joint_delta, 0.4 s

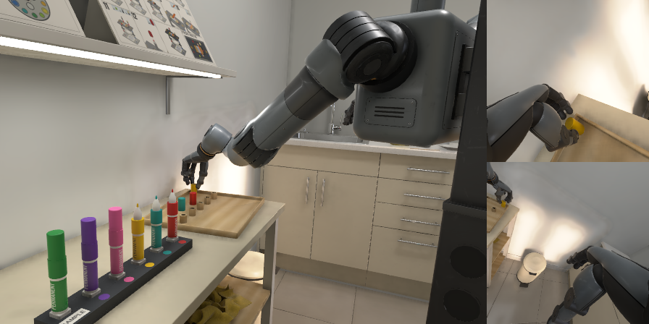R joints 48 147 -78 130 -48 22 159, 380 -424 282, 0 -1 -100, 100 -1 0, 96, tips 17 -13 122, 29 106 123, 6 107 125, -18 107 121. L joints 44 13 -43 57 5 -52 49, 738 79 50, 12 6 -99, -99 3 -12, 30, tips 17 -24 123, 26 -71 124, 6 -70 124, -13 -40 66. Torso joints 684. Base. Camera -230 814 358, 69 -70 -18, -71 -71 4

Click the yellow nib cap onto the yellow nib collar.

L499493496480492518507501t500500500i500500500m500500500r500500500 B500500500
